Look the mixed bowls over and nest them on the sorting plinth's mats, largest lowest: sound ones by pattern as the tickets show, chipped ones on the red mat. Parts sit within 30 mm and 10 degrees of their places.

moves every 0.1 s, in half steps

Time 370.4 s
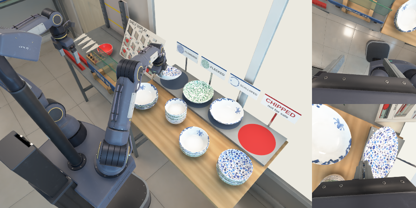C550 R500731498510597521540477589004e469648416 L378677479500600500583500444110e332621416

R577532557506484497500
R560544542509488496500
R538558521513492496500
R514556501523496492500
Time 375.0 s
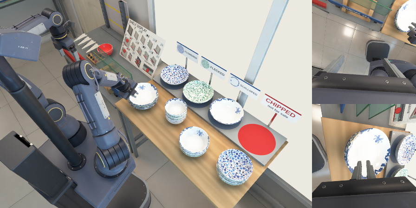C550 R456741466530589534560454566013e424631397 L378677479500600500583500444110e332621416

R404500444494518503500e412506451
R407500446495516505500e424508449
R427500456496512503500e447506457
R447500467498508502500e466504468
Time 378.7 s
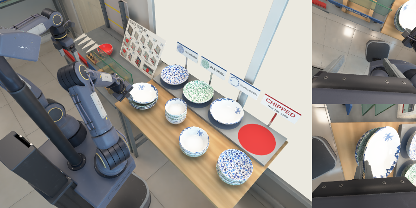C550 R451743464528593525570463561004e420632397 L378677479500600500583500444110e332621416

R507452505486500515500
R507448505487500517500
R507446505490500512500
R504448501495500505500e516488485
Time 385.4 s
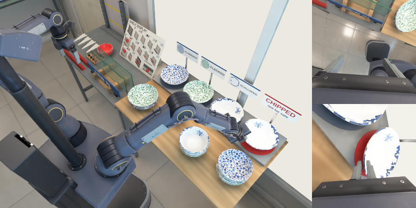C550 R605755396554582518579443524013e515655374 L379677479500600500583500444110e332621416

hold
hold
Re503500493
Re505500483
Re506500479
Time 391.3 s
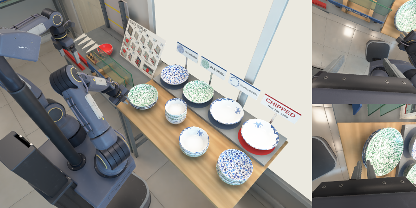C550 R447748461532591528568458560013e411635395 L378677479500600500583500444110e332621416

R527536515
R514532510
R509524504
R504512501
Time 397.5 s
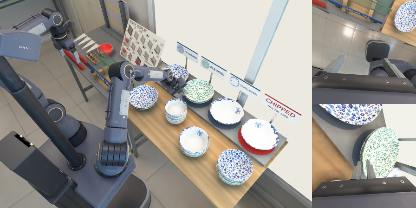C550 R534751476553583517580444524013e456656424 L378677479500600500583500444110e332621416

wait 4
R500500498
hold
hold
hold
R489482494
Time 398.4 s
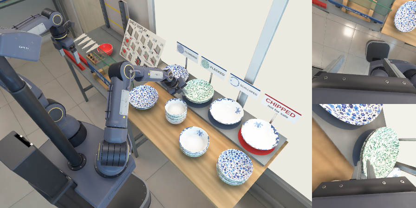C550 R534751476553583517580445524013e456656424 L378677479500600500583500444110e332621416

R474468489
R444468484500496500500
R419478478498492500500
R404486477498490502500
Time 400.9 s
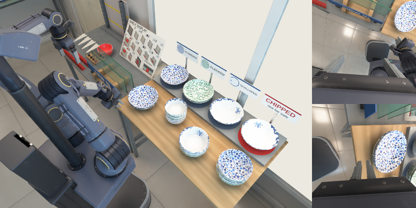C550 R436748455532590528568457560013e403636388 L378677479500600500583500444110e332621416

R518500507
R538500518500500502500
R554510527
R558520528
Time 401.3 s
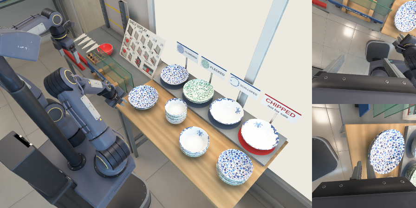C550 R443749458532591528568458560013e408636393 L378677479500600500583500444110e332621416

R545530524
R525536516
R514532510
R509522504
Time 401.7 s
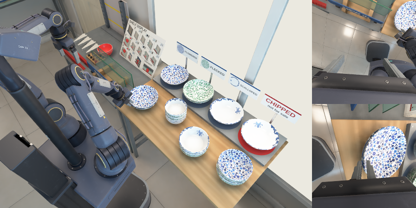C550 R449756463532591528568458560013e412641402 L378677479500600500583500444110e332621416

R506512501
R504506499
hold
R500500498500500500487
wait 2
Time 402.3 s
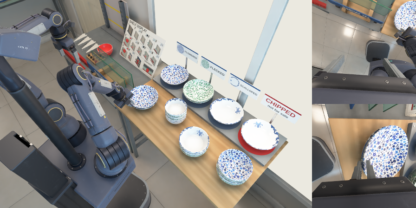C550 R450758463532591528568458560013e412642404 L378677479500600500583500444110e332621416

hold
hold
hold
R502498498
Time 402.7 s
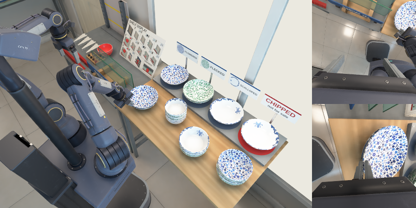C550 R450758463532590528568457560004e412642404 L378677479500600500583500444110e332621416

R502488498
R502474498
R502464498499500504500e513478481
R504460499495500505500e523474482
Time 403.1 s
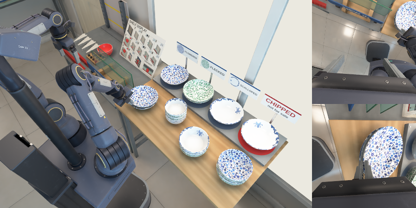C550 R450754464532591528568458560003e413639401 L378677479500600500583500444110e332621416

R505458503492500510500e543470488
R507458505490500512500
R507452507489500516500
R509448506487500517500
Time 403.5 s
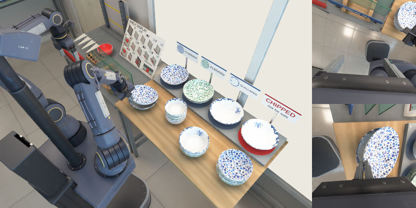C550 R451746464523595520571469563004e425633400 L378677479500600500583500444110e332621416

R507446505490500512500
R504448501
R502458500500500500500
R502470498
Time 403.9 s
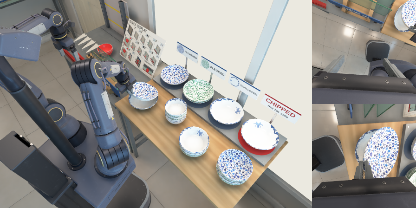C550 R453735465515598513574480564004e432629397 L378677479500600500583500444110e332621416

R502482498
hold
hold
hold
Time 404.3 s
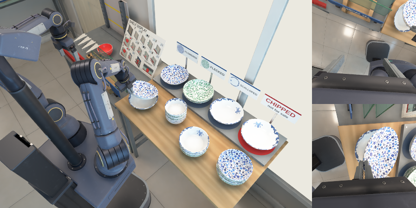C550 R453733465515598513574480564004e432628396 L378677479500600500583500444110e332621416

R514494508504498497500
R528490521504496497500
R547486534502492498500
R560482542502490498500
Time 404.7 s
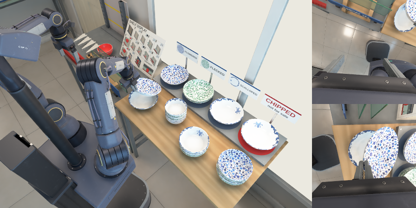C550 R460731471515598514571479568004e436629398 L378677479500600500583500444110e332621416

R574478550504488497500e544516531
R583476556506486497500e549520534
R583478556506484497500e553524535
R588476557504482497500e557530536
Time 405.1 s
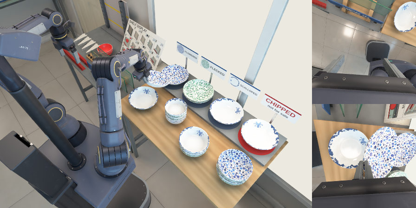C550 R478727483514598517562478575004e448633405 L378677479500600500583500444110e332621416

R588476557504482497500e558536538
R588478559506482497500e558540538
R584484558506484497500
R586490560503484495500
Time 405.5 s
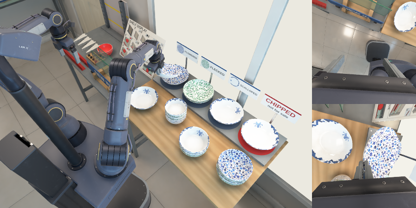C550 R496724496512597520552477582004e461642413 L378677479500600500583500444110e332621416

R584504560503486495500
R575522555506488497500
R551548535511492496500
R523570514517496491500
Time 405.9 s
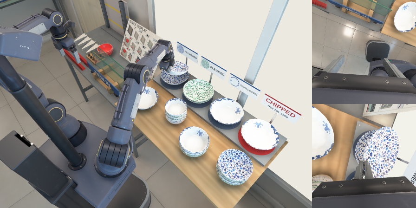C550 R510732506513596524544473585004e472657421 L379677479500600500583500444110e332621416

R501566496522500488500
R494558489526500487500
R494544489528500487500
R494536491524500487500
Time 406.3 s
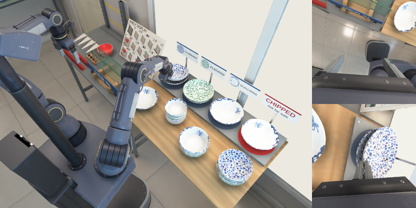C550 R510745505521589541541454579004e470653419 L378677479500600500583500444110e332621416

R497530492519500491500
R497524494515500491500
R497516496513502494500
R497510496509500496500
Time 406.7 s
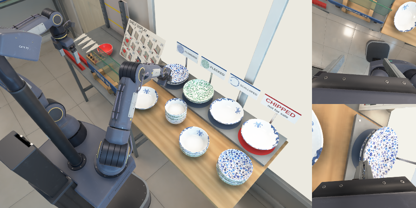C550 R509751504526583549539445574004e468653420 L378677479500600500583500444110e332621416

R500504498506500497500
R502502498502500500510
R500500498502500500509
hold
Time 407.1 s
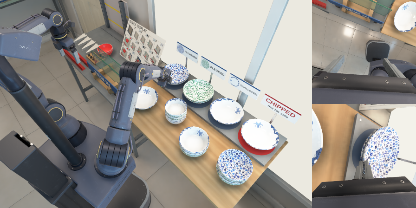C550 R509752504526583550538444573010e468653420 L378677479500600500583500444110e332621416

hold
hold
hold
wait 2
R496484489
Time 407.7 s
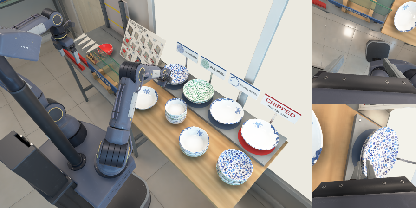C550 R509752504526582550538443573013e468653420 L378677479500600500583500444110e332621416

R486470476
R460470460498504502500
R434480449496508503500
R418490442496510503500
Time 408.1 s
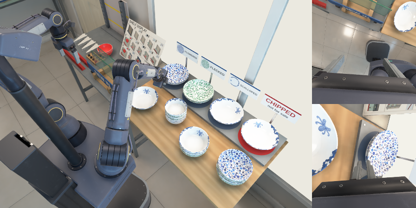C550 R501746497527583549541444573013e460645415 L378677479500600500583500444110e332621416

R412498439496512503500
R412502439494514503500e397480484
R410504439492516503500e393486483
R412506439493516505500e400492477
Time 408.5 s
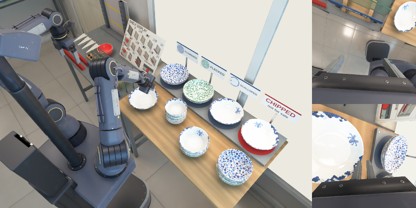C550 R482747484529585543549448570013e440639411 L378677479500600500583500444110e332621416

R410506439495516505500e401494471
R410508439495516505500
R410506439492516503500
R414506440492514503500
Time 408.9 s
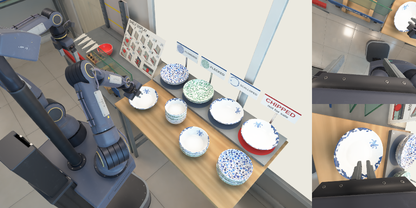C550 R462748472531588536559453566013e419638404 L378677479500600500583500444110e332621416

R410506439495514505500
R412506441495514505500
R414506442494512503500
R430506452496508503500
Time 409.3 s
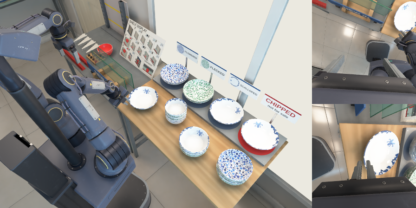C550 R443750459532590529566457561013e402640393 L378677479500600500583500444110e332621416

R451504464498504502500e459510463
R476502482e476508480
Re493502493
R500498500
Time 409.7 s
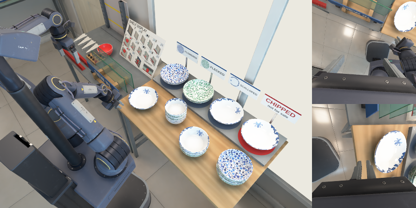C550 R436750455532591528568458560013e396641387 L378677479500600500583500444110e332621416

hold
hold
hold
R520500507500502500500
R540504517
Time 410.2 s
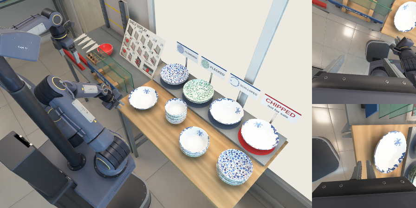C550 R437750456532591528568458560013e397641389 L378677479500600500583500444110e332621416

R553512525
R554522527
R543532523
R527538515
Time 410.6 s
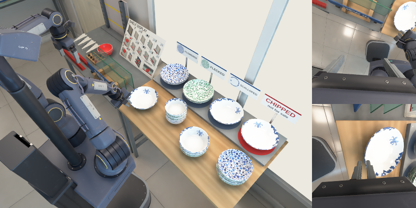C550 R448755461532591527569458560013e405643399 L378677479500600500583500444110e332621416

R516532507
R509522504
R506514501
R502506502
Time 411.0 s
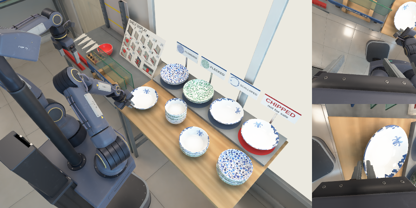C550 R450761463532591528568458560013e407646405 L378677479500600500583500444110e332621416

hold
hold
R501498496500500500487
hold
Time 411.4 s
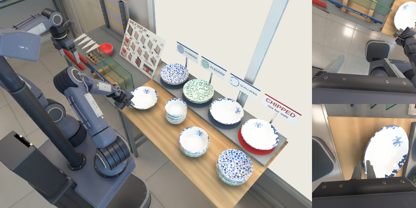C550 R450761463532591528568458560013e407647405 L378677479500600500583500444110e332621416

R500498498
hold
hold
hold
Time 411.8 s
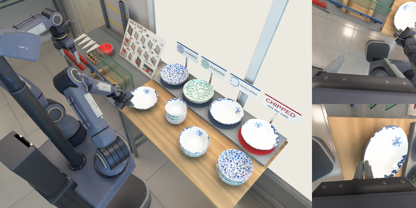C550 R450761463532590528568457560005e406647405 L378677479500600500583500444110e332621416

hold
R502488498
R506476501
R509468503497500505500
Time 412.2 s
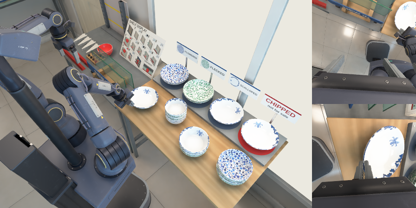C550 R451758464532591528568458560004e407645404 L378677479500600500583500444110e332621416

R509468504493500507500
R510468508490502512500
R510466508488502514500
R512460510487500517500
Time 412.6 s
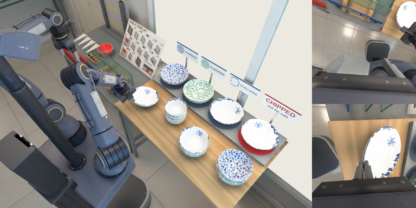C550 R453751466522596519572471563003e417640404 L378677479500600500583500444110e332621416

R512456510487498517500
R509450504494498509500
R504446501e502482477
R500454498
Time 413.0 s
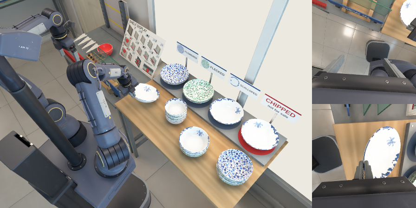C550 R454741467515598514574479564003e425635402 L378677479500600500583500444110e332621416

R500468498
R502482498
hold
hold
hold
